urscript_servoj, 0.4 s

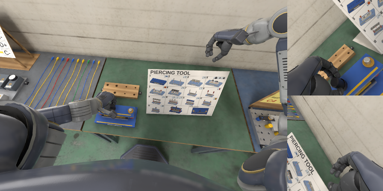R joints 51 66 -52 100 66 -91 2, 514 -218 394, 0 0 -100, 87 50 0, 17, tips 15 31 125, 23 63 125, 6 63 125, -10 40 66, -21 39 60. L joints 88 70 -138 128 5 -51 69, 328 214 159, -1 0 -100, -99 14 0, 22, tips 16 -27 124, 24 -64 125, 6 -64 126, -10 -40 60, -22 -40 54. Torso joints 783. Base. Head 8 62. Camera 98 10 765, 46 7 -88, 14 -99 0
servoj([0.8931, 1.1536, -0.9147, 1.7490, 1.1495, -1.5951, 0.0427]) # right
rq_move(210) # right
set_thumb([0.015, 0.031, 0.125]) # right
set_index([0.023, 0.063, 0.125]) # right
set_middle([0.006, 0.063, 0.125]) # right
set_ring([-0.010, 0.040, 0.066]) # right
set_little([-0.021, 0.039, 0.060]) # right
servoj([1.5364, 1.2200, -2.4141, 2.2398, 0.0903, -0.8849, 1.2027]) # left
rq_move(197) # left
set_thumb([0.016, -0.027, 0.124]) # left
set_index([0.024, -0.064, 0.125]) # left
set_middle([0.006, -0.064, 0.126]) # left
set_ring([-0.010, -0.040, 0.060]) # left
set_little([-0.022, -0.040, 0.054]) # left
set_torso([0.783])
set_base([0.000, 0.000, 0.0000])
set_head([0.1394, 1.0806])

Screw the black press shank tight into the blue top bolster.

servoj([0.8916, 1.1543, -0.9147, 1.7451, 1.1495, -1.5941, 0.0410]) # right
rq_move(209) # right
set_index([0.024, 0.062, 0.126]) # right
servoj([1.5324, 0.8188, -2.3815, 2.2344, -0.1131, -1.5308, 1.5132]) # left
rq_move(169) # left
set_thumb([0.016, -0.023, 0.124]) # left
set_index([0.024, -0.070, 0.125]) # left
set_middle([0.006, -0.072, 0.125]) # left
set_ring([-0.010, -0.040, 0.062]) # left
set_little([-0.022, -0.040, 0.056]) # left
set_base([0.000, 0.000, -0.0001])
